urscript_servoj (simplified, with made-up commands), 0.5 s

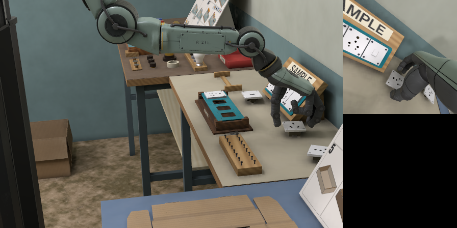R joints -4 19 67 -1 -48 1, 703 65 41, 0 0 -100, 100 6 0, 70, tips 19 11 149, 31 100 150, 9 101 150, -13 49 79. Torso joints 794. Base. Camera 528 -1388 619, -10 93 -36, 99 9 -4
servoj([-0.0761, 0.3256, 1.1644, -0.0119, -0.8423, 0.0225])
rq_move(100)
set_thumb([0.019, 0.011, 0.149])
set_index([0.031, 0.100, 0.150])
set_middle([0.009, 0.101, 0.150])
set_ring([-0.013, 0.049, 0.079])
set_torso([0.794])
set_base([0.000, 0.000, 0.0000])

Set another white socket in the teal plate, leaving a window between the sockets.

servoj([-0.0769, 0.3313, 1.1277, -0.0134, -0.8087, 0.0259])
rq_move(102)
set_index([0.031, 0.099, 0.150])
set_middle([0.009, 0.098, 0.150])
set_base([0.000, 0.000, 0.0002])
